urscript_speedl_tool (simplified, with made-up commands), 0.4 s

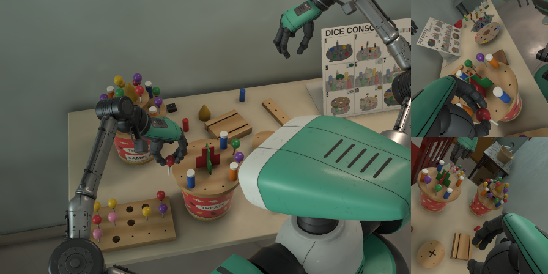R 231 770 1030, 1 100 0, -98 1 -21, 22, tips 15 28 125, 24 65 126, 7 65 126, -10 40 66, -22 40 59. L -92 880 746, 0 100 -1, -90 -1 -43, 17, tips 15 -31 124, 24 -64 125, 6 -64 125, -10 -42 56, -22 -41 51. Base. Camera 1126, 0 73 68, 100 0 0

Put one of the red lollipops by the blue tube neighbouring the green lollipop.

right: speedl(in_tool([0.000, 0.000, 0.000, 0.00, 0.00, 0.00]), a=5)
right: rq_move(196)
right: set_thumb([0.000, 0.000, 0.000])
right: set_index([0.000, 0.000, 0.000])
right: set_middle([0.000, 0.000, 0.000])
right: set_ring([0.000, 0.000, 0.000])
right: set_little([0.000, 0.000, 0.000])
left: speedl(in_tool([-0.091, -0.208, -0.008, 0.01, 0.00, -0.51]), a=5)
left: rq_move(248)
left: set_thumb([0.000, 0.000, 0.000])
left: set_index([0.000, 0.000, 0.000])
left: set_middle([0.000, 0.000, 0.000])
left: set_ring([0.000, 0.000, 0.000])
left: set_little([0.000, 0.000, 0.000])
set_base([0.000, 0.000, 0.000])
